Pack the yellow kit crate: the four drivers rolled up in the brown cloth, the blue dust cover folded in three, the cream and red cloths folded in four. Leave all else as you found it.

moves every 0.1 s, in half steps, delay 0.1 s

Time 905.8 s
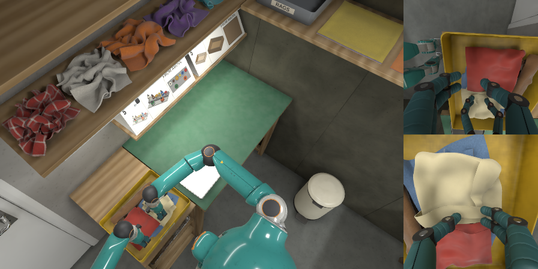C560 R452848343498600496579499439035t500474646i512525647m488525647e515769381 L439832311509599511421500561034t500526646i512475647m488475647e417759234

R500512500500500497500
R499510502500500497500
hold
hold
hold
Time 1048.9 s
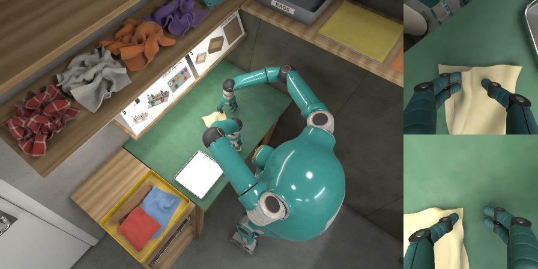C560 R545854500505600502595495529044t500469646i512530646m488530647e611766494 L546855437500600500405500470037t500528645i512475646m488474646e517746389

R502496501 L506504502t500506500i500488501m500489500
R500494500 L506504502t500507499i500487500m500490500
R500490500500500500500 L507504500
R498488499 L507504500t500503500i500490500m500494500
R500486500 L504502501t500495500i500502500m500502500
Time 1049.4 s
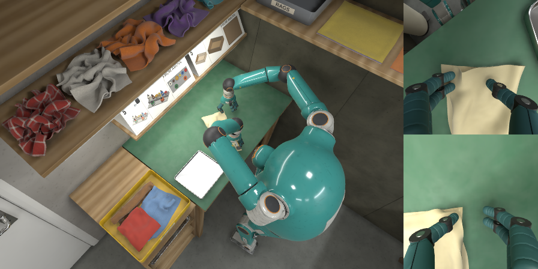C560 R545852500505600502595495529044t500469646i512530646m488530647e611766494 L547855437501600500405501470057t500537645i512463646m488463646e518746390

R500488500 L503498500t500486498i500512499m500510499
R500488500 L502492501t500479496i500519498m500516498
R498486499 L500486500t500483496i500517498m500515498
R498488499 L500480500t500509502i500495501m500496501
R500492500 L500478500i500489502
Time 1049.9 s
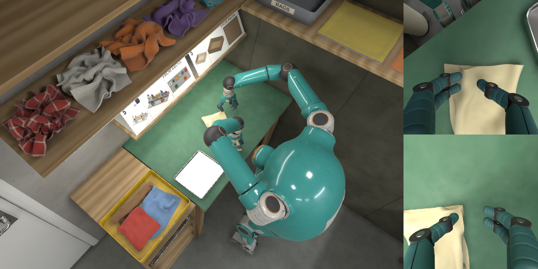C560 R545848500505600502595495529044t500469646i512530646m488530647e612764494 L548852437500600500405500470023t500518641i512478644m488477644e518745389

L500484500
Lt500507501m500495501
hold
hold
R500500500
hold
L500502500
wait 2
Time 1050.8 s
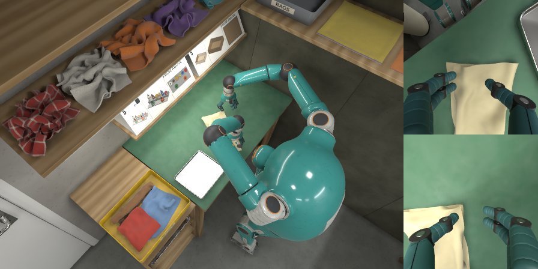C560 R545847500505600502595495529044t500469646i512530646m488530647e612763494 L548850437500600500405500470051t500535645i512466646m488466647e518743389

L501502498
hold
hold
L498486499500506500500
L494470495500512500500t500499500m500501500
L485458487500516500500t500496500i500503500m500503500
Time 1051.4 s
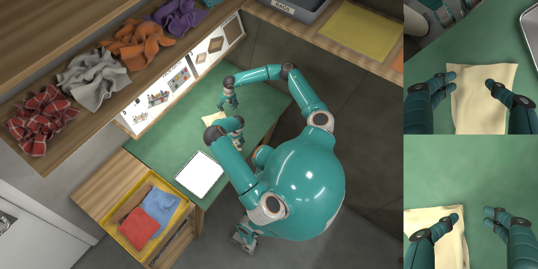C560 R545847500505600502595495529044t500469646i512530646m488530647e612763494 L548849437500600500404500472051t500535645i512466646m488466647e518742388

L476452478499520502500t500498500i500502500m500502500
L469450471500520500500t500495499i500504499m500504499
L464456464500520500500t500499500i500501500m500501500
L458464462500522500500t500500501
L456470461498522499500t500501500
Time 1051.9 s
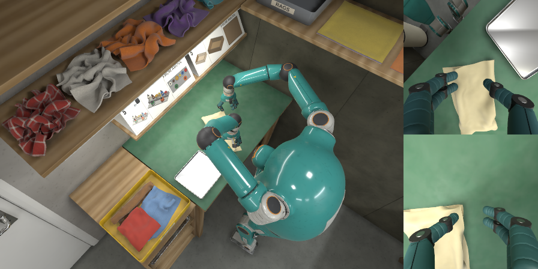C560 R545847500505600502595495529044t500469646i512530646m488530647e612763494 L541836431500600501401500489044t500531645i512469646m488469646e511732379

L455476460497520500500
L453480459499518502500t500499500
L450484459500516500500i500501500m500501500
L449484458500516500500t500501500i500500501
L449486458500514500500t500497500i500503500m500504500
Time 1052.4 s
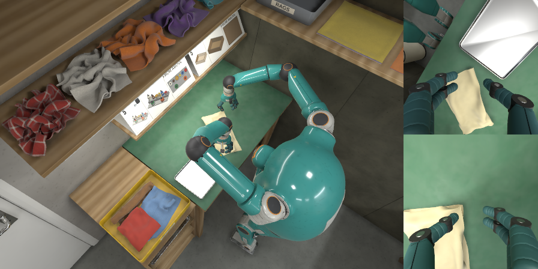C560 R545847500505600502595495529044t500469646i512530646m488530647e612763494 L529830420500600500400500508045t500531645i512469646m488469647e501727366

L450488459500512500500t500499500i500502500m500502500
L452490458497512500500t500496499i500503499m500503499
L449490458497512500500t500499500i500501500m500501500
L447490457500514500500t500501500m500499500
L449492458500514500500t500500501m500500501e484494444
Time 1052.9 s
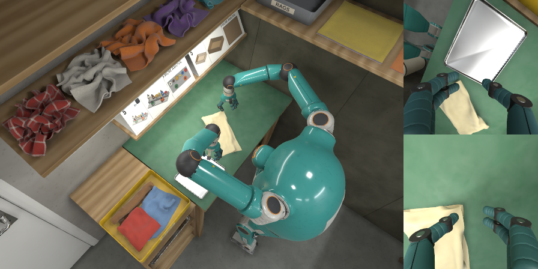C560 R545847500505600502595495529044t500469646i512530646m488530647e612763494 L515826408500600500402500520040t500529645i512471646m488472646e494726350

L450492457500512500500
L450492459500512500500
L449496458500514500500i500501500m500501500
L447498457499516502500i500502500
L448500455499514502500
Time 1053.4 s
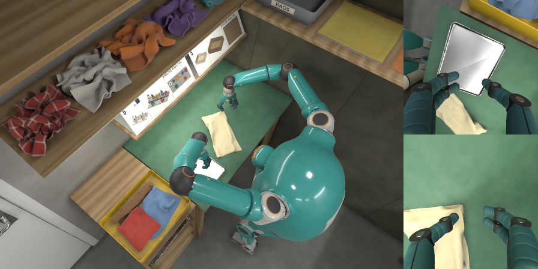C560 R545847500505600502595495529044t500469646i512530646m488530647e612763494 L501824397500600500405500533040t500529646i512471647m488472647e489726334

L449500458500510500500t500499500i500501500m500502500
L449502458500510500500i500501500m500501500
L450502457500510500500e500502458
L450502457500510500500t500499500i500501500m500501500e502502460
L449502458499510502500
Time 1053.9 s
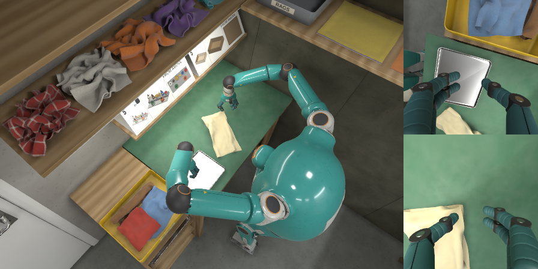C560 R545847500505600502595495529044t500469646i512530646m488530647e612763494 L487825384500600500410500543038t500528646i512473647m488473647e488728320

L450504457499510502500t500499500i500501500
L449504458500510500500t500499500m500501500
L449504458500512500500t500499500i500502500m500501500
L450506457500514500500i500501500
L450508457500514500500t500495499i500503499m500504499
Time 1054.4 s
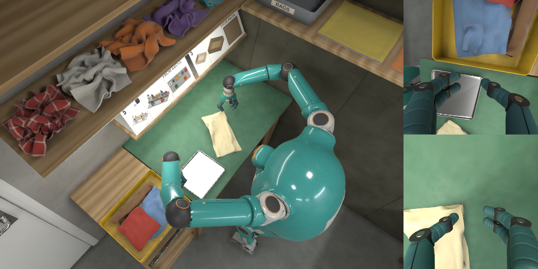C560 R545847500505600502595495529044t500469646i512530646m488530647e612763494 L473826373500600500415500552036t500527646i512474647m488474647e488731309

L452514458500514500500t500498500i500502500m500502500
L456526461499510502500t500495499i500504500m500504499
L465536467499506502500t500500501i500501500m500501500
L476536478t500501500
L488532489t500501500
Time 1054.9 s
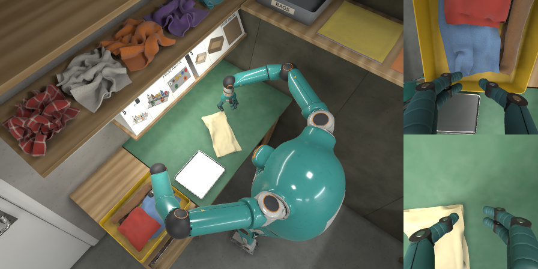C560 R545847500505600502595495529044t500469646i512530646m488530647e612763494 L461831362500600500421500561028t500523645i512478646m488478646e488736303

L495518496
L500506500
hold
hold
L500506500e499496504
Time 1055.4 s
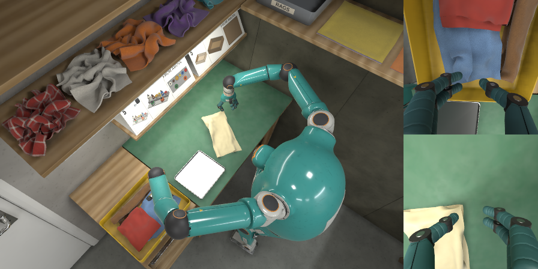C560 R545847500505600502595495529044t500469646i512530646m488530647e612763494 L459835361500600500421500561029t500524645i512477646m488477646e487738303

L498514499t500501500i500499500m500499500e498500506
L500520500e496508505
L499524502m500498500e496510505
L498530499t500501500m500499500e495512511
L498530499t500501500i500499500m500498500
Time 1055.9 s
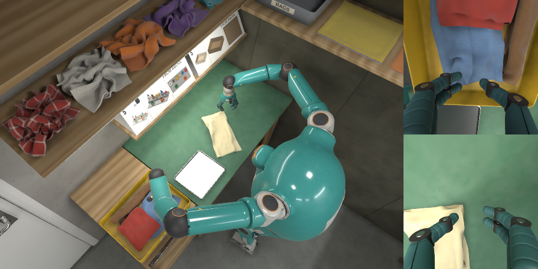C560 R545847500505600502595495529044t500469646i512530646m488530647e612763494 L459840360500600500421500561031t500525645i512476646m488476646e486739305

L498530499t500501500m500499500
L500530500501502498500t500501500i500498500m500499500
L500528500t500501500
L500528500
L500524500
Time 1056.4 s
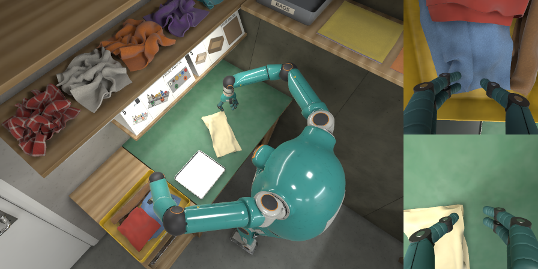C560 R545847500505600502595495529044t500469646i512530646m488530647e612763494 L459848360501600500421500562034t500526645i512475646m488475647e485743308

L500516500
L500508500
hold
hold
hold
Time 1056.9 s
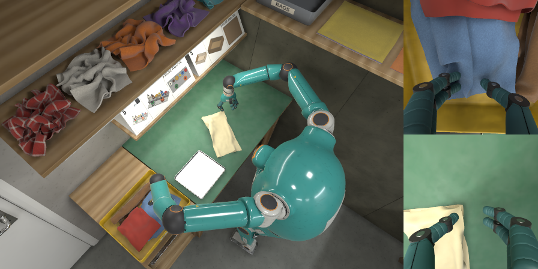C560 R545847500505600502595495529044t500469646i512530646m488530647e612763494 L459852360500600500421500562035t500526645i512474646m488475647e484745309

hold
L500502500
L500504500
L500504500
L499504502
L499506502
L500506500
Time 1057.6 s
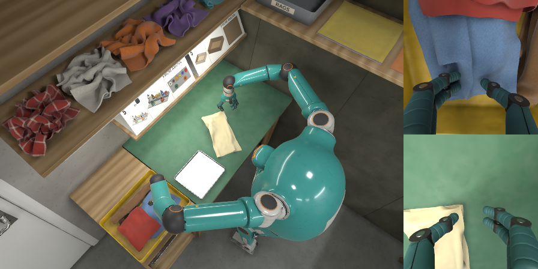C560 R545847500505600502595495529044t500469646i512530646m488530647e612763494 L459853360500600500421500562035t500526645i512474646m488475647e484746309

L500506500
L500506500
L500506500
hold
hold
hold
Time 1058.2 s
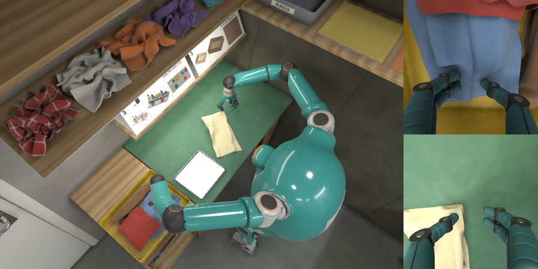C560 R545847500505600502595495529044t500469646i512530646m488530647e612763494 L459854360500600500421500562034t500526645i512474646m488475646e484746310

Lt500501500i500500501
Lt500503500i500498501m500497500
L501504498
L502504497t500506500i500496500m500494500
L504504495i500495501
L504504495t500507501i500492501m500493501
L504504495i500492501m500494501
L505504496t500506501i500490501m500492501
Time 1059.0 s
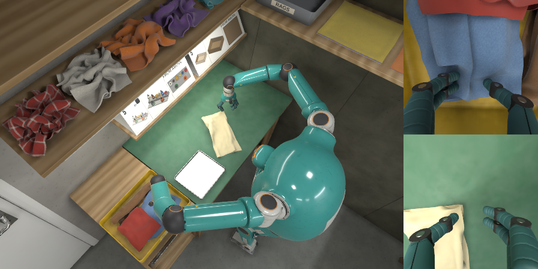C560 R545847500505600502595495529044t500469646i512530646m488530647e612763494 L459854360500600500421500562043t500532645i512472646m488470646e484746309

L506504495t500505500i500491500
Lt500507500i500490500m500491500
L504506495i500491500
L506506495t500506499i500491500m500491500
L506504495
